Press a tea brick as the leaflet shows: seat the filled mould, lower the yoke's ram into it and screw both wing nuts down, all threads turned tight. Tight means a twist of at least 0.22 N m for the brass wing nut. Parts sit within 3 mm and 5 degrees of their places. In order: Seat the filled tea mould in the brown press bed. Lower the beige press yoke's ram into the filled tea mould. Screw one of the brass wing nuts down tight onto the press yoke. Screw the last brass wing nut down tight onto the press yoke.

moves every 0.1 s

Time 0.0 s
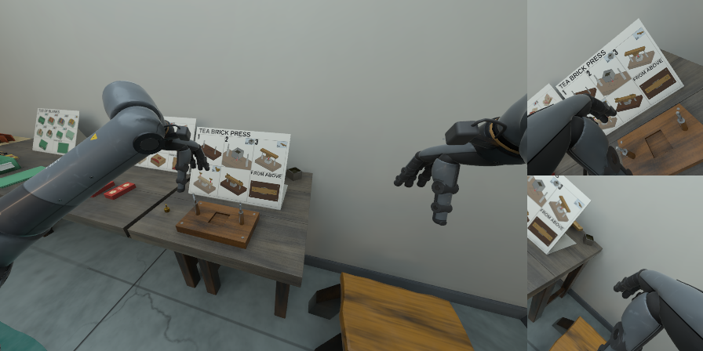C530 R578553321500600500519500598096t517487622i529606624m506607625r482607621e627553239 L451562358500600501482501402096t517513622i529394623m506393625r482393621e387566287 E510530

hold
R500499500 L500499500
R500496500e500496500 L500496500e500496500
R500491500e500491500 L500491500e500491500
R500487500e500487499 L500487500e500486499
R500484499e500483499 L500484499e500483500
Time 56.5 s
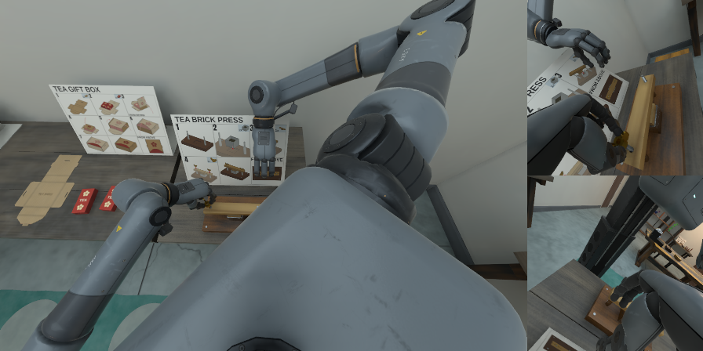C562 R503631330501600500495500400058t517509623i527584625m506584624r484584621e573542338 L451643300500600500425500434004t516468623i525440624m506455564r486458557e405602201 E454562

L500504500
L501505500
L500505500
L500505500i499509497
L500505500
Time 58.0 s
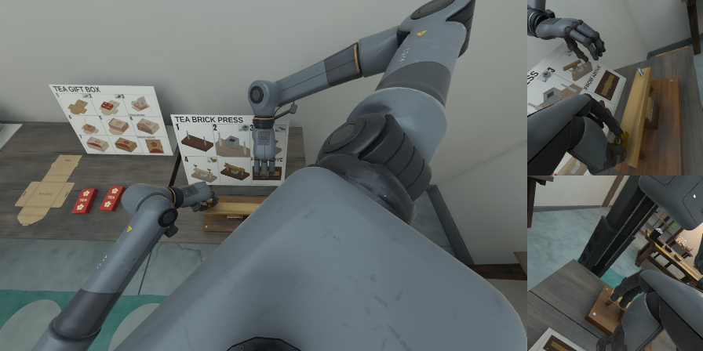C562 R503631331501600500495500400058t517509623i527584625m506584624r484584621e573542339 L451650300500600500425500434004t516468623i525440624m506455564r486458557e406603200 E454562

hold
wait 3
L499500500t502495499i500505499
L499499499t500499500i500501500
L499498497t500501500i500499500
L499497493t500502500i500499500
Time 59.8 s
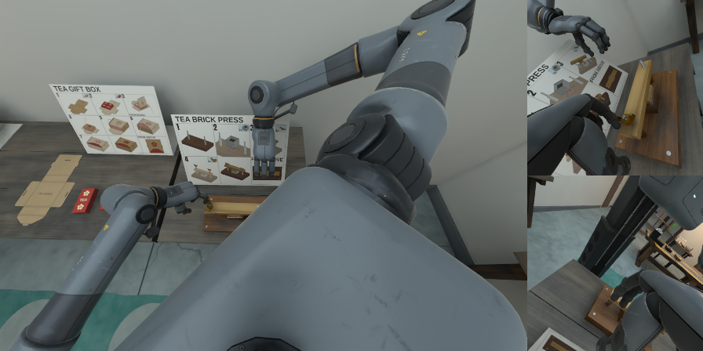C562 R503631330501600500495500400058t517509623i527584625m506584624r484584621e573542338 L442648300501600500425500434026t516483623i526424624m506457574r487460566e403599198 E454562

L523501505i500499501m500500501
L524500493
L517499482
L506500476
L492501477
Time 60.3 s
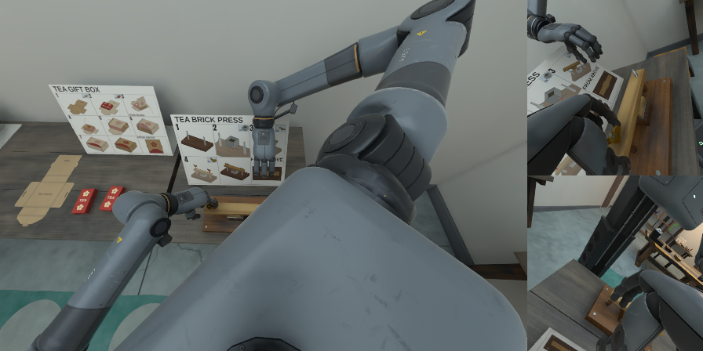C562 R503631330501600500495500400058t517509623i527584625m506584624r484584621e573542338 L448649293500600500425500434028t516483623i526421625m506456575r487460566e404601195 E454562

L481501484i500502500
L477500497i500504500
L478500510i500506500
L486500520i499507499
L496500526
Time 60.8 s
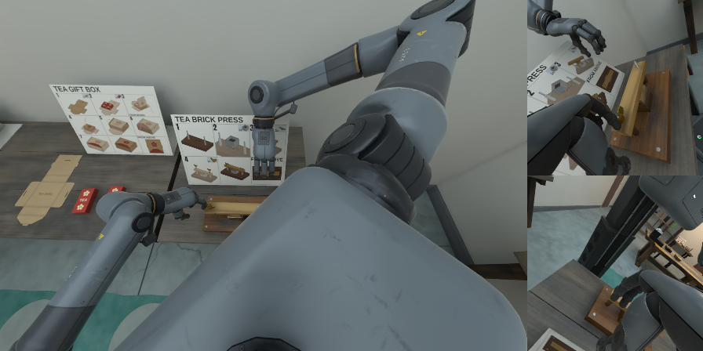C562 R503631331501600500495500400058t517509623i527584625m506584624r484584621e573542339 L440649296501600500424500435025t516483623i526426625m506456575r487460566e402598194 E454562

L508500523
L518501515
L523501503500500501500i500497501
L523501491i500496501
L515500480i500495501
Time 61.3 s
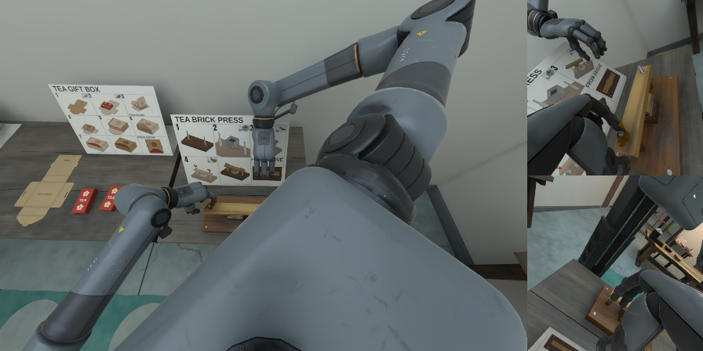C562 R503631330501600500495500400058t517509623i527584625m506584624r484584621e573542338 L448649299500600500425500434025t516483623i526427625m506456575r487460566e404601199 E454562

L504500475i500496500
L491500479
L480500487
L476501500i500504500
L478501512
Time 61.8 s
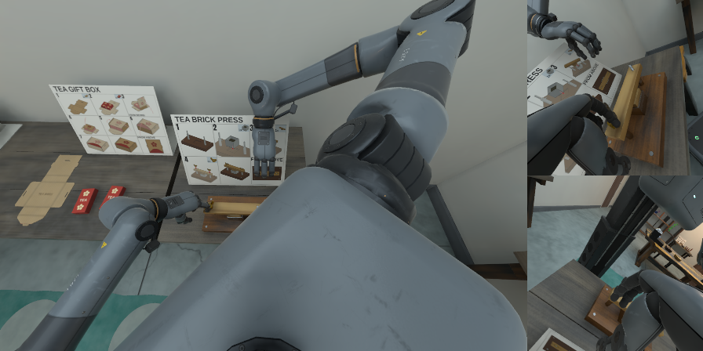C562 R503631331501600500495500400058t517509623i527584625m506584624r484584621e573542339 L441649292500600500424500435028t516483623i526421625m506456575r487460566e402598191 E454562

L488500521i499506500
L499500525i500505499
L511500521
L520501514i500499500
L524501501
